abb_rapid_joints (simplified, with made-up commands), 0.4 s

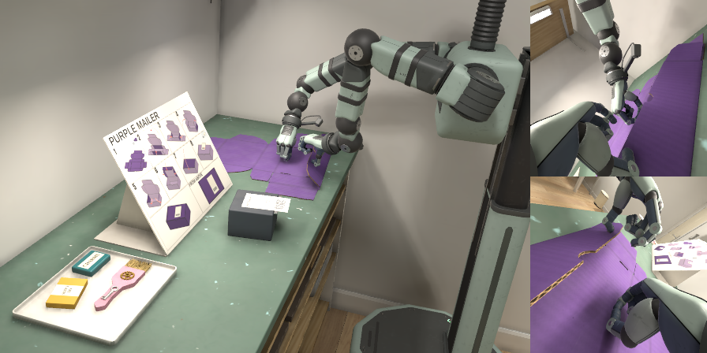R joints 90 -3 -29 47 -67 -11 -42, 560 -120 -1, 1 1 -100, 14 99 1, 0, tips 15 34 89, 17 41 90, 5 38 53, -9 36 47. L joints 110 -13 17 109 -17 61 -32, 485 -50 53, 39 -26 -89, -75 48 -46, 28, tips 12 -12 90, 13 -69 92, 5 -37 63, -9 -34 56. Torso joints 742. Base. Camera 269 1548 699, 19 -89 -41, -97 -24 7
T_ROB_R: MoveAbsJ [90.2,-3.4,-28.6,47.4,-66.7,-10.9,-42.2], v10, fine, tool0;
T_ROB_R: g_MoveTo 0.0;
T_ROB_R: Set_thumb [14.6,33.7,89.2];
T_ROB_R: Set_index [16.5,41.2,89.9];
T_ROB_R: Set_middle [5.0,37.8,53.0];
T_ROB_R: Set_ring [-8.6,36.2,46.9];
T_ROB_L: MoveAbsJ [109.5,-13.0,17.1,109.3,-17.1,60.5,-31.9], v10, fine, tool0;
T_ROB_L: g_MoveTo 28.5;
T_ROB_L: Set_thumb [12.0,-11.5,90.2];
T_ROB_L: Set_index [13.3,-68.7,91.5];
T_ROB_L: Set_middle [4.9,-36.5,62.6];
T_ROB_L: Set_ring [-8.7,-33.9,55.7];
Set_torso [742.2];
Set_base [0.0,0.0,0.0];

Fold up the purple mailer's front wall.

T_ROB_R: MoveAbsJ [88.5,-3.0,-28.2,46.0,-65.7,-11.5,-42.1], v20, fine, tool0;
T_ROB_R: Set_thumb [18.2,54.2,75.4];
T_ROB_R: Set_index [20.8,23.5,76.3];
T_ROB_R: Set_middle [5.0,37.6,53.5];
T_ROB_R: Set_ring [-8.6,36.4,47.6];
T_ROB_L: MoveAbsJ [109.3,-13.2,16.5,108.7,-17.6,60.2,-32.1], v10, fine, tool0;
T_ROB_L: g_MoveTo 31.0;
T_ROB_L: Set_thumb [12.1,-8.7,90.5];
T_ROB_L: Set_index [13.5,-68.4,91.8];
T_ROB_L: Set_middle [4.9,-36.5,62.9];
T_ROB_L: Set_ring [-8.7,-33.3,55.1];
Set_torso [741.2];
Set_base [0.0,0.2,0.0];
